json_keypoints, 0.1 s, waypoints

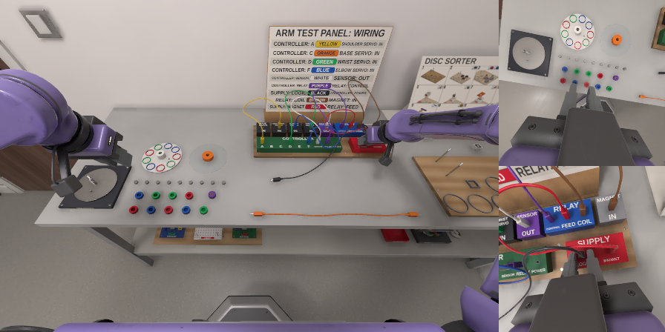R 665 -426 60, 56 0 -83, 0 -100 0, 21. L 422 290 244, 37 0 -93, 0 -100 0, 21. Head 0 52. Camera 126 0 596, 62 0 -78, 0 -100 0
{"right": {"points": [597.0, -426.1, 159.6, 664.6, -405.9, 60.5, 664.5, -446.7, 60.4]}, "left": {"points": [377.3, 290.0, 355.7, 422.0, 269.7, 244.3, 422.2, 310.7, 244.4]}, "head": [-0.001, 0.902]}

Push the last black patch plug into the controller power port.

{"right": {"points": [597.3, -426.1, 160.5, 664.2, -405.6, 60.9, 664.1, -446.4, 60.8]}, "left": {"points": [376.8, 290.3, 356.5, 421.5, 270.0, 245.1, 421.7, 311.0, 245.3]}, "head": [-0.011, 0.901]}
